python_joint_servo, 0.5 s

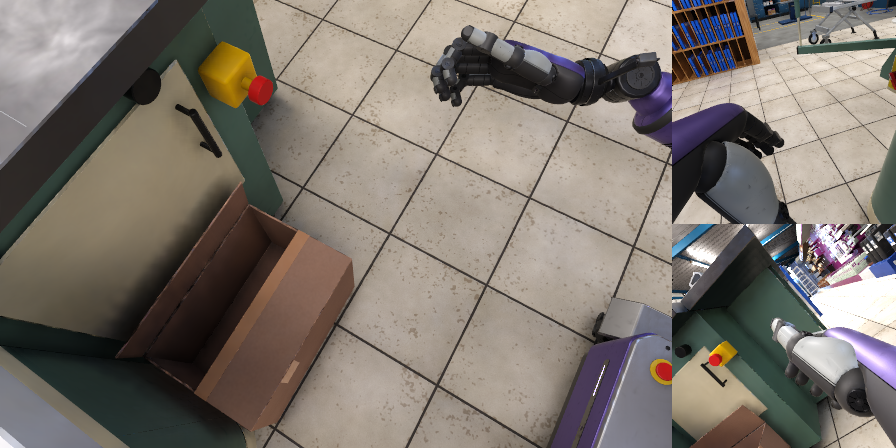R joints 22 24 6 108 89 -32 19, 843 -339 459, 38 92 -14, 92 -36 11, 0, tips 113 169 138, 40 144 187, 8 155 199, -24 145 189, -56 127 165. L joints -16 138 23 145 -115 85 16, 635 507 507, 41 2 -91, 5 -100 0, 168, tips 26 18 216, 37 -182 218, 7 -183 219, -22 -184 213, -49 -181 180. Torso joints 15. Camera 752 206 1193, 23 -28 -93, -85 -52 -6
right.servo_j([0.387, 0.427, 0.104, 1.889, 1.552, -0.562, 0.339])
right.gripper.move(0.000)
right.move_thumb(0.113, 0.169, 0.138)
right.move_index(0.040, 0.144, 0.187)
right.move_middle(0.008, 0.155, 0.199)
right.move_ring(-0.024, 0.145, 0.189)
right.move_little(-0.056, 0.127, 0.165)
left.servo_j([-0.279, 2.412, 0.410, 2.537, -2.010, 1.489, 0.274])
left.gripper.move(0.168)
left.move_thumb(0.026, 0.018, 0.216)
left.move_index(0.037, -0.182, 0.218)
left.move_middle(0.007, -0.183, 0.219)
left.move_ring(-0.022, -0.184, 0.213)
left.move_little(-0.049, -0.181, 0.180)
torso.move(0.015)

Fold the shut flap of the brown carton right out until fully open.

right.servo_j([0.406, 0.426, 0.057, 1.905, 1.429, -0.531, 0.410])
right.move_thumb(0.113, 0.167, 0.139)
right.move_index(0.039, 0.112, 0.166)
right.move_middle(0.009, 0.116, 0.176)
right.move_ring(-0.022, 0.107, 0.166)
right.move_little(-0.052, 0.097, 0.143)
